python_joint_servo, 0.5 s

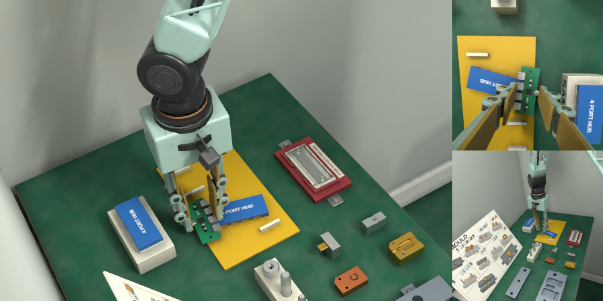R joints 43 48 107 1 25 53, 577 -515 40, 0 0 -100, 99 -13 0, 43. Torso joints 155. Camera 835 200 996, -28 -62 -73, -87 49 -8
arm.servo_j([0.758, 0.837, 1.868, 0.015, 0.437, 0.925])
arm.gripper.move(0.043)
torso.move(0.155)

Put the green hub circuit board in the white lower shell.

arm.servo_j([0.764, 0.844, 1.875, 0.094, 0.390, 0.847])
arm.gripper.move(0.033)
